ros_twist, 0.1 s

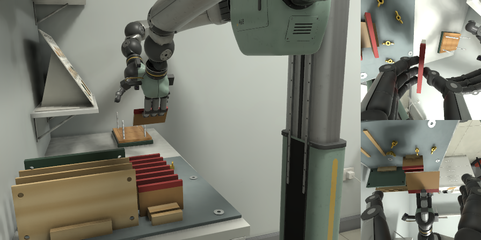R 459 -141 1093, -1 71 -70, -100 -2 -1, 126, tips 0 -83 141, 23 82 142, 0 82 142, -23 82 142. L 452 -34 1072, 0 -63 -78, 2 -78 63, 3, tips 0 10 144, 23 -10 146, 0 -10 146, -23 -10 146. Base. Camera 640 908 1236, -28 -94 -21, -96 29 -3

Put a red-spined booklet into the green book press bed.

right_twist: {linear: {x: 0.000, y: 0.000, z: 0.000}, angular: {x: 0.00, y: 0.00, z: 0.00}}
right_gripper: {position: 0.126}
right_thumb: {thumb_x: 0.000, thumb_y: 0.000, thumb_z: 0.000}
right_index: {index_x: 0.000, index_y: 0.000, index_z: 0.000}
right_middle: {middle_x: 0.000, middle_y: 0.000, middle_z: 0.000}
right_ring: {ring_x: 0.000, ring_y: 0.000, ring_z: 0.000}
left_twist: {linear: {x: -0.011, y: -0.107, z: 0.004}, angular: {x: -0.29, y: 0.02, z: -0.05}}
left_gripper: {position: 0.000}
left_thumb: {thumb_x: 0.000, thumb_y: 0.000, thumb_z: 0.000}
left_index: {index_x: 0.000, index_y: 0.000, index_z: 0.000}
left_middle: {middle_x: 0.000, middle_y: 0.000, middle_z: 0.000}
left_ring: {ring_x: 0.000, ring_y: 0.000, ring_z: 0.000}
cmd_vel: {linear: {x: 0.000, y: 0.000}, angular: {z: 0.00}}
